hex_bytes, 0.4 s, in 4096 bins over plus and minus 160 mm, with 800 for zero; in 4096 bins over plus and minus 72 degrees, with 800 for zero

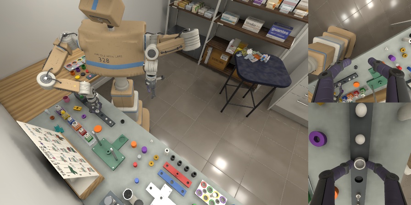R -417 1049 697, 0 100 0, 64 0 77, 25, tips 0 -20 146, 0 21 146. L 8 780 658, 0 100 -1, 38 -1 -93, 37, tips 0 27 146, 0 -27 147. Base. Camera 1081, 3 80 60, 100 -4 0

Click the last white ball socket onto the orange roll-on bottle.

8017F17A2800800800EF68008457DF80078D7DB800800800800800800B3F800800800800800800800800800
